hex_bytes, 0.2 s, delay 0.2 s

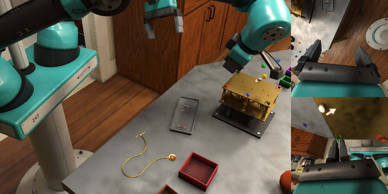R 252 441 676, -18 90 40, -62 21 -75, 7. L 66 422 840, 18 84 -52, -87 38 32, 94. Camera 564, 0 64 77, 100 -1 0

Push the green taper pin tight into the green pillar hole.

7D080681F7FE8B67F5E827FF8017FF8008007FF000
